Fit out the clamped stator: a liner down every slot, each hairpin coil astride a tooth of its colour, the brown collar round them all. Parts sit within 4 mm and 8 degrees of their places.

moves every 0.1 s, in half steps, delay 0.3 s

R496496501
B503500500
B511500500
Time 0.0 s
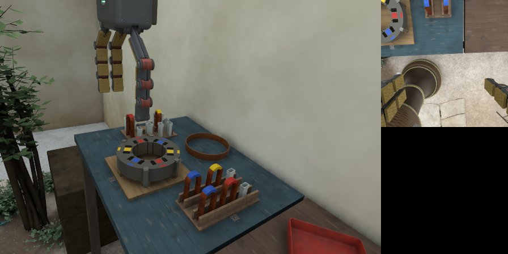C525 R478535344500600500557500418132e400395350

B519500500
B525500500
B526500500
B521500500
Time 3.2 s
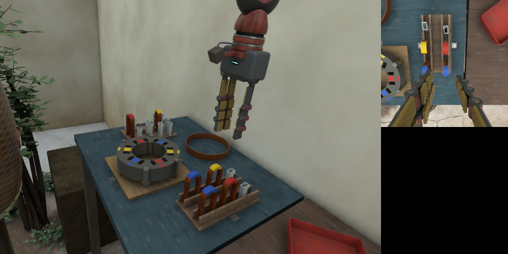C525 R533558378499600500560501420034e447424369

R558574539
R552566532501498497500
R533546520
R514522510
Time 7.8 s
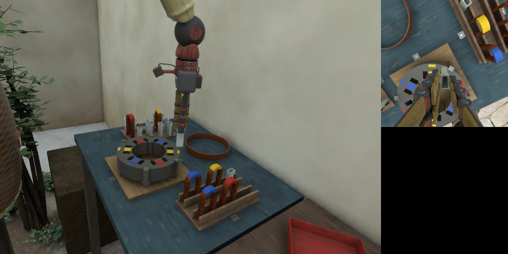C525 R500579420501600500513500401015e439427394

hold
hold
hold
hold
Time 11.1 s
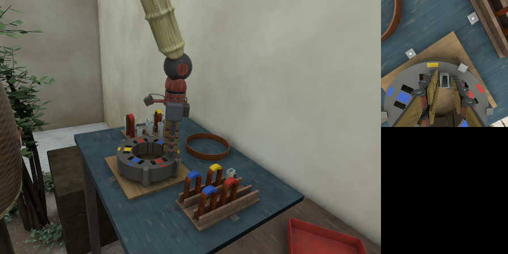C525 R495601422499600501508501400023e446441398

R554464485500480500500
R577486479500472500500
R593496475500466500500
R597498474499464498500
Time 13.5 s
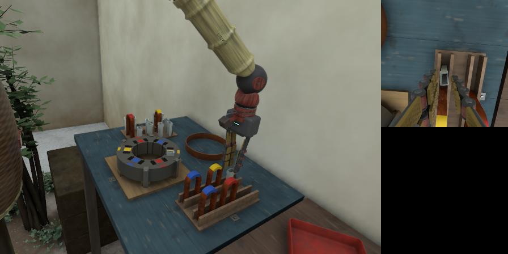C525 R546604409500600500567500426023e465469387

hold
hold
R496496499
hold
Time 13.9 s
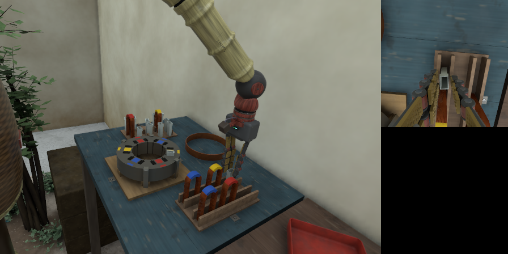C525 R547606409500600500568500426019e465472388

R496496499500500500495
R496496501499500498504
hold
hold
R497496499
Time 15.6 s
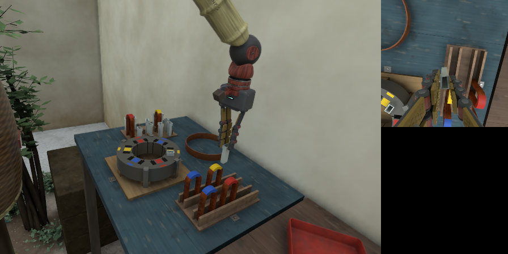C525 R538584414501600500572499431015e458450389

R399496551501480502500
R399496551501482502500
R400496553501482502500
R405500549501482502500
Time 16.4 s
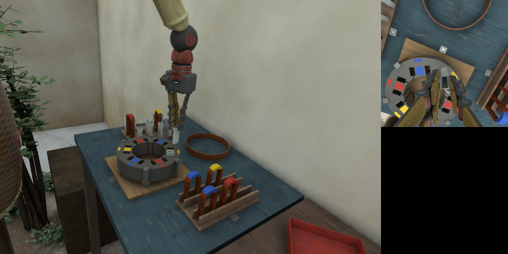C525 R496584436501600500588499453015e439432403

R496500499
hold
hold
R497496497500498500500
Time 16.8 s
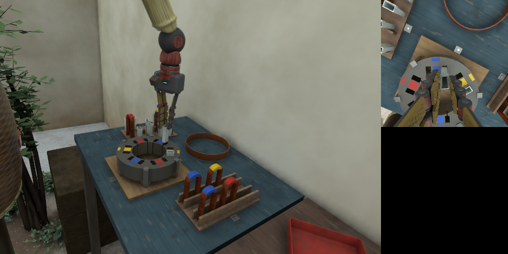C525 R489586440500600500590499457015e435431407

hold
hold
R500498500
R500502500
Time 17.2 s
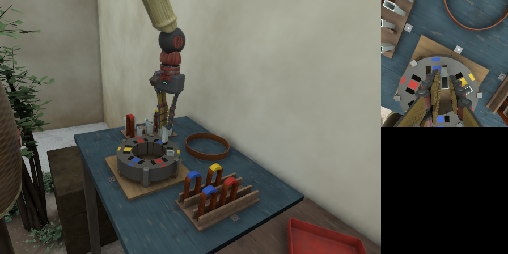C525 R489586440500600500591500458015e435431407

R500504500499498498500
R499506498
R499506496
R499508496
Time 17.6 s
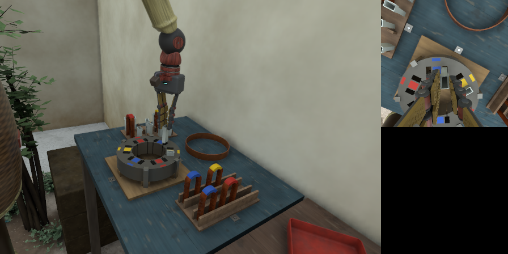C525 R489587440500600500591500458015e435432407

R499506498
R499502498
hold
hold
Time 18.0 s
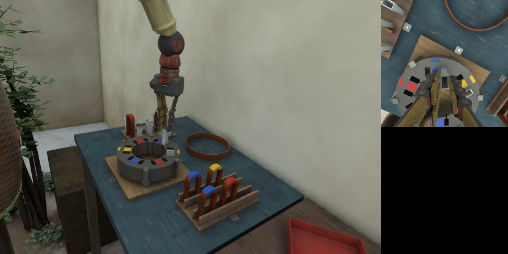C525 R489589440501600499591499458015e436433408

R499502496
R499514496
R499530496
R499544498
R497546499500500500510
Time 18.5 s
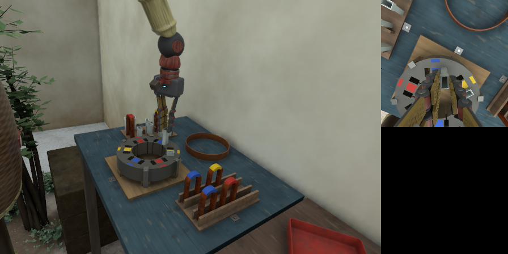C525 R489590440501600499591499458015e436434408

R497536499500500500508
R499520496
R497506497
hold
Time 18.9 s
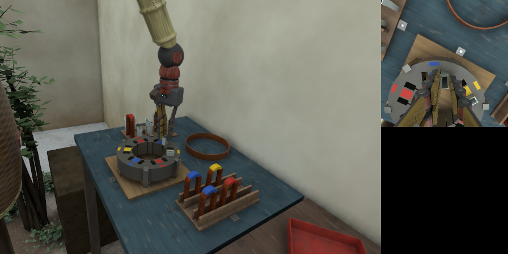C525 R489598440500600499591499458015e439441410

R499496498
hold
hold
hold
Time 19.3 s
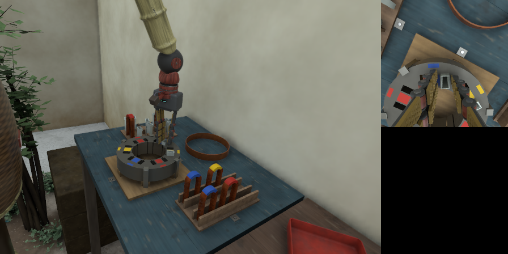C525 R489601440500600499591499458024e440443410

hold
R497494499
R497484499
R498470501
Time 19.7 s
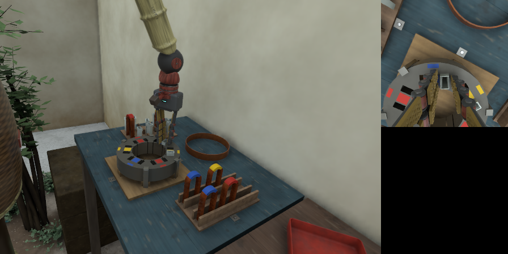C525 R489602440500600499591499458023e440443410

R493448511500494500500
R485434529500488500500
R472446557500478500500
R459472576501468502500
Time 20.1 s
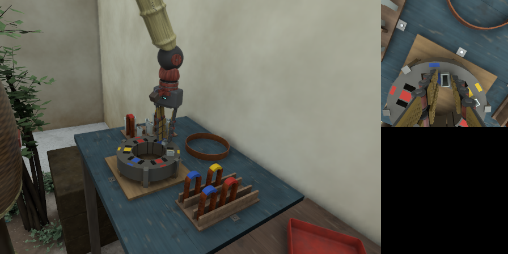C525 R489598441500600499591499459023e439441410

R454490591501462502500
R455494595500462500500
R453496593500462500500
R452496592503462501500
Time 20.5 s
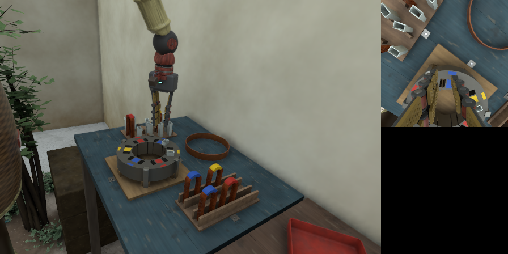C525 R482589454501600499597499476023e433434414

R451496590503462501500
R453496589503462501500
R459500583503466501500
R465504568503472501500
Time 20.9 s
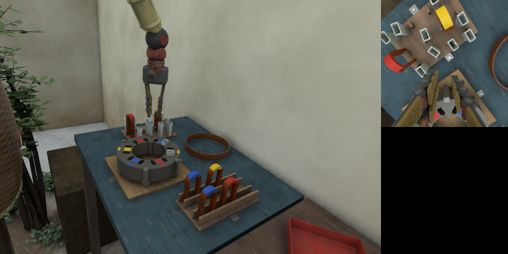C525 R472589475501600499600499505023e426437425

R478504544503480501500
R488500521503490501500
R498498505
hold
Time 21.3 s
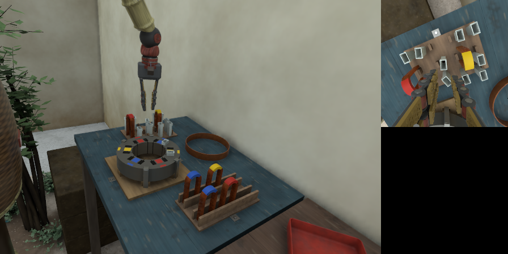C525 R464590491500600499596500528023e420441435

hold
hold
hold
R499504496
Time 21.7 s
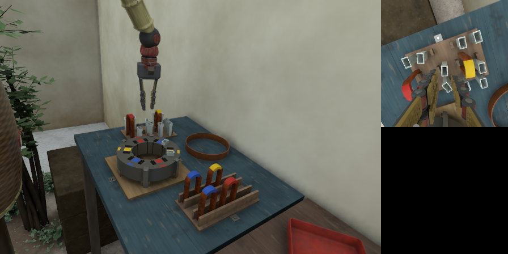C525 R463590493500600500595500530023e420442436

R499514496
R499532496
R499548498
R499554498
R499550498499498498487
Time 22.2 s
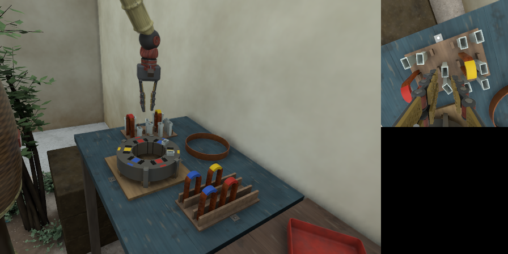C525 R463593493500600500595500530023e420443437

R499532498
R499516496502500499500
R499504496
hold
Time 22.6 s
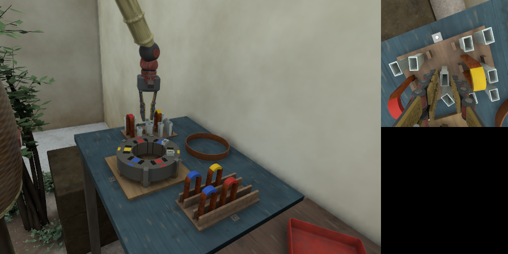C525 R463605494500600499595500531023e422452440

hold
hold
R499486498
R499470498500500500495
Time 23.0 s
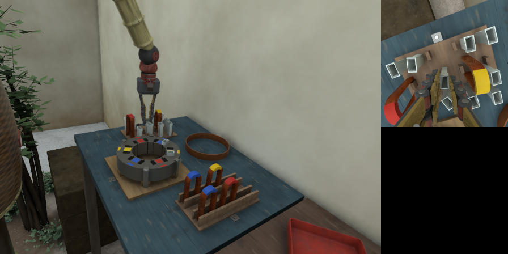C525 R463606493500600500595500531015e422454440

R499438496500500500504
R499412492
R504404475500496500500
R505418454500492500500
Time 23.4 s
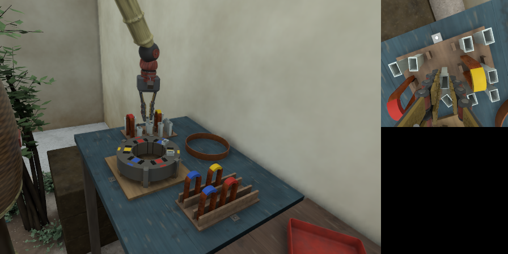C525 R463603493500600500595500531015e422452440

R509446425500488500500
R514472404498484501500
R514492391498482501500
R517496392498482501500
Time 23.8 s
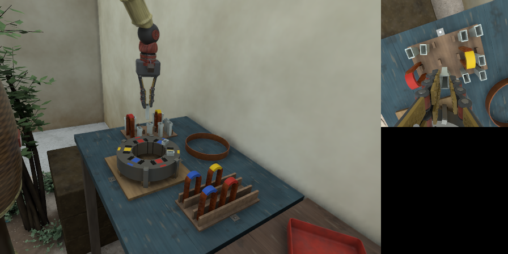C525 R464585487501600501594499534015e419437433

R513498389498482501500
R512496392498482501500
R510502403497484499500
R511508418497486499500
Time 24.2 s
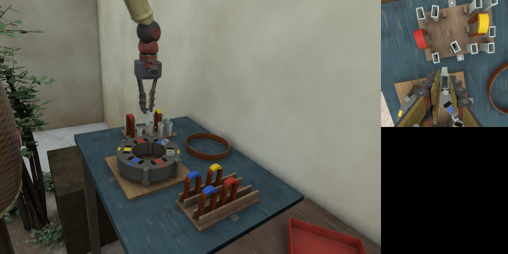C525 R467583465500600501589499547015e422429422

R505512443498490501500
R504508471
R502504489
hold
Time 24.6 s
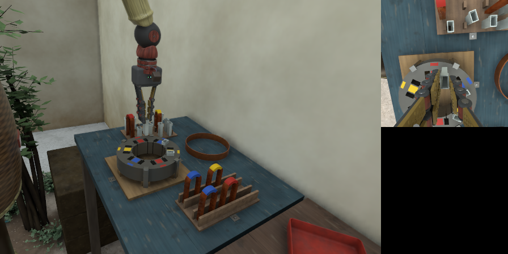C525 R470585445500600500583500556015e425426412

R497496497
hold
R499496496
R501500497
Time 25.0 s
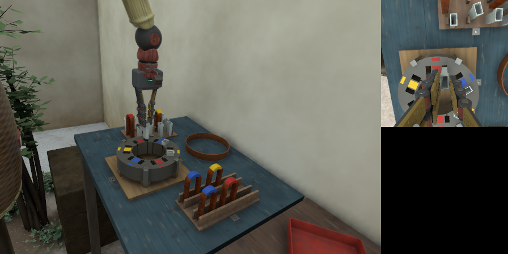C525 R470586443500600500582500557015e426426410

R501504497
R499506498
R499506498
R499508498
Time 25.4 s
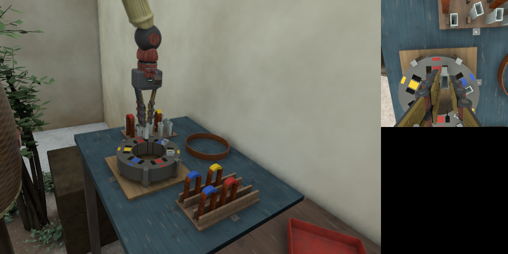C525 R470586443500600500582500557015e426426410

R499508498
R499504496
hold
hold
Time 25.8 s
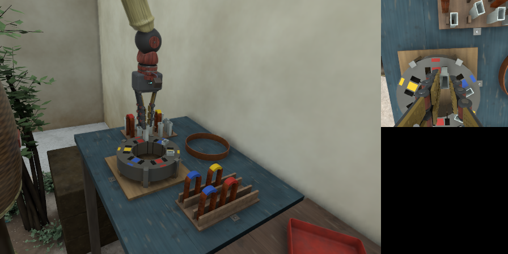C525 R470589443500600499582500557015e427428411

R499496498
R499498498
R499508498
R499522498501500502500
R499538498
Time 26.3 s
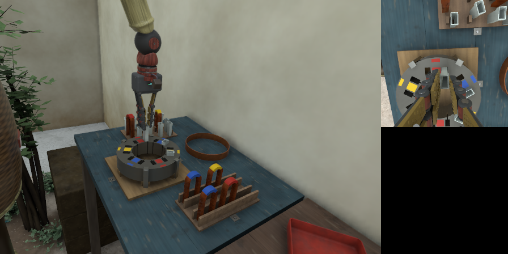C525 R470589443500600500582500557015e428429411

R501548497500500500510
R499542496500500500508
R499528498
R499512496
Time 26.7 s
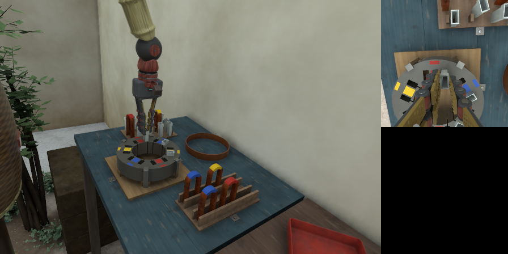C525 R470596444499600499582501557015e430433413

hold
hold
hold
hold
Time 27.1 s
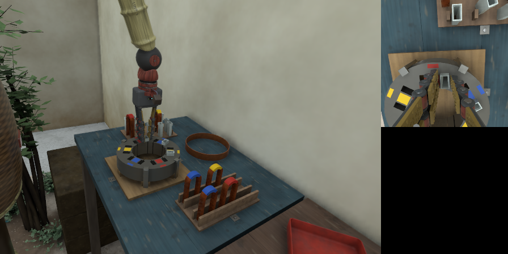C525 R470602443499600499582501557025e432438414

hold
R499492498
R499482498
R496464501
R493444511
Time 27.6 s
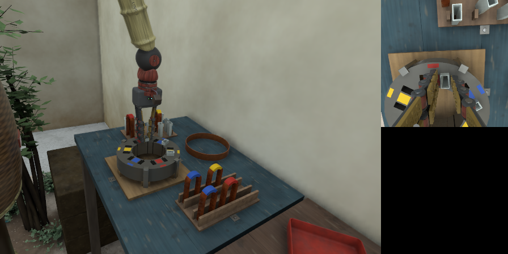C525 R470602443499600499582501557023e432438414

R487438530
R477452555
R467474573500500500500
R466488584
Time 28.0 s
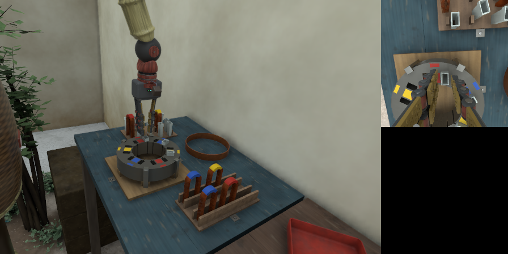C525 R469593446499600500582501557023e429433413

R470496581502498499500
R471502568
R478504546502500499500
R487502524
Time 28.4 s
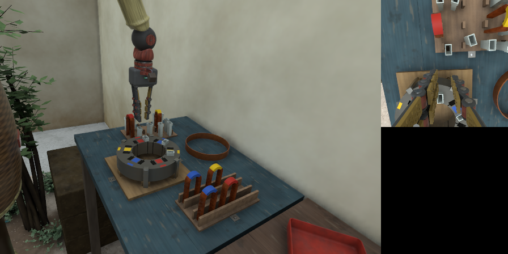C525 R463589462500600499582500557023e423430420

R494500508
hold
hold
R499498498
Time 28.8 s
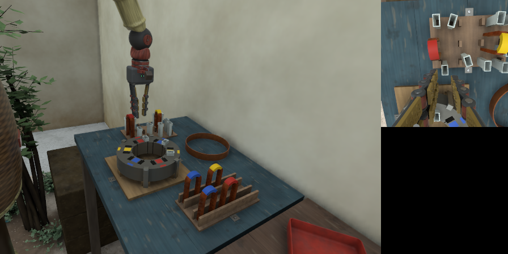C525 R459590471500600499582500557023e419433426

R499504498
R499514498
R499532498
R499550498
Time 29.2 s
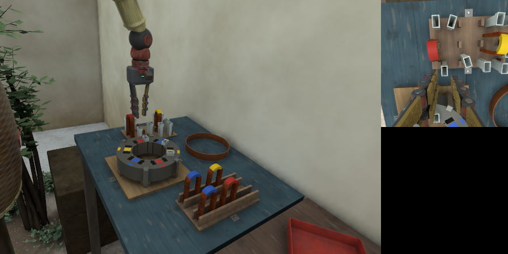C525 R459590471500600500582500557023e419433427

R499556496
R499550496502500499487
R499534496
R499516496
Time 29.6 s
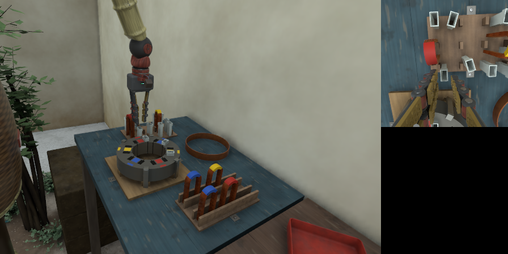C525 R459599472500600500582500557023e421439429

R499504496
hold
hold
hold
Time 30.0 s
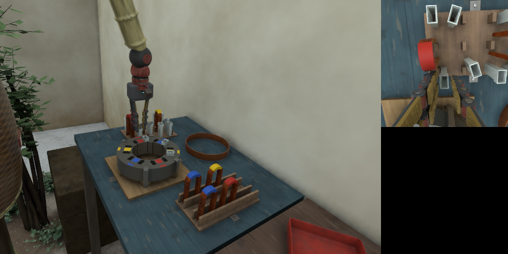C525 R459606472500600500582499557023e423445431

hold
R499496498500500500495
R499496498500500500504
hold
hold
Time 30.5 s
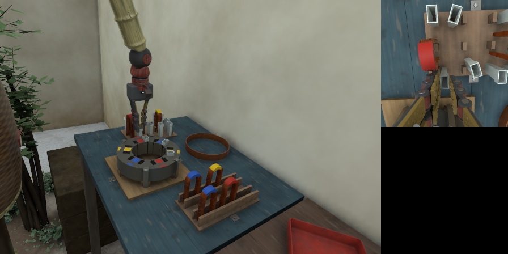C525 R459606472500600500582499557015e423445431

R501492497
R499482498
R499460498
R499432496
R500410489
R501406472
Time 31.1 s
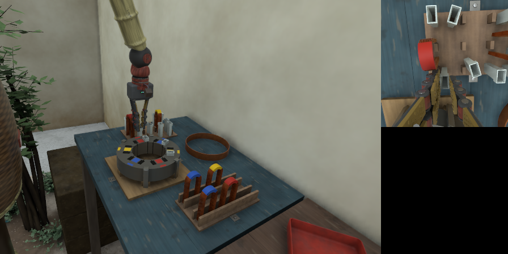C525 R459605472500600500582499557015e423444431

R503420450
R507446423
R507470406
R508488399
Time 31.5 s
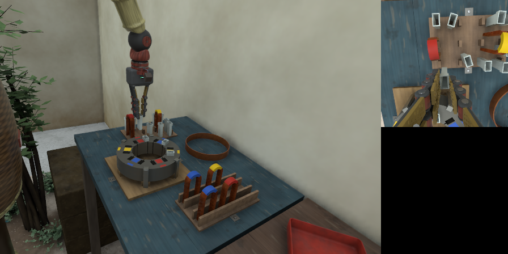C525 R459589470501600501582499557015e419431425

R509500406
R504516416
R503522437
R502518463
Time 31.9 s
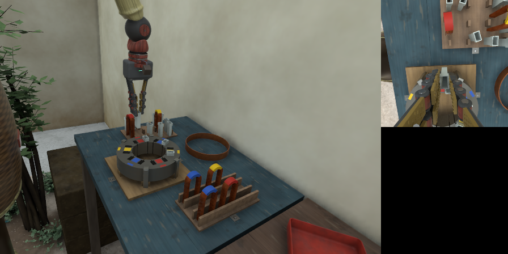C525 R461581452500600501582499557015e419422413

R500508483
R499502492
R499498496
hold
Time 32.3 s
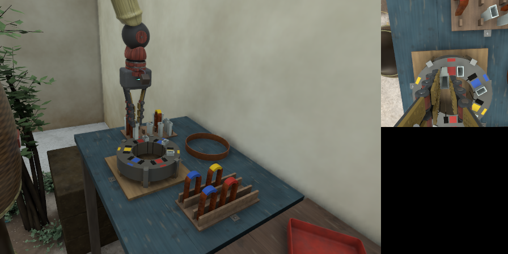C525 R462585439500600501582499557015e423423408

hold
R499498498
R499502498
R499506498
R499506498
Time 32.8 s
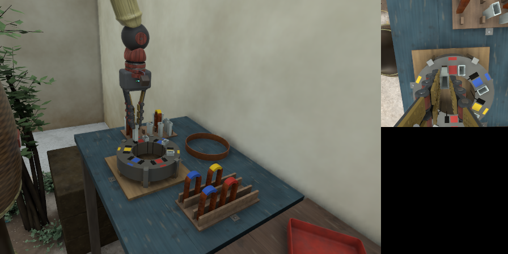C525 R462586438500600500582500557015e423423408

R499506498
R499508498
R499506496
hold
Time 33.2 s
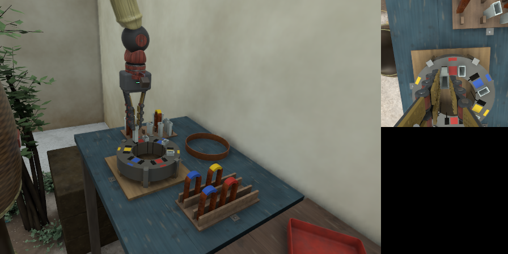C525 R462588438500600500582500557015e424424408

hold
R501498497
R501510497
R499522498
R499538496
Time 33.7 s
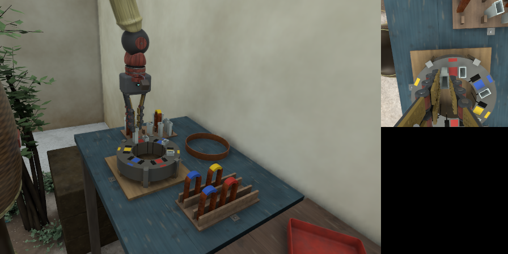C525 R462589438500600500582499557015e424425409

R499548496500500500510
R499542496500500500508
R499528498
R499512496
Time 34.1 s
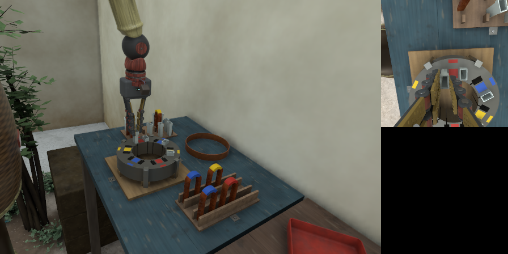C525 R462594438500600500582500557015e426429410

hold
R499498498
hold
hold
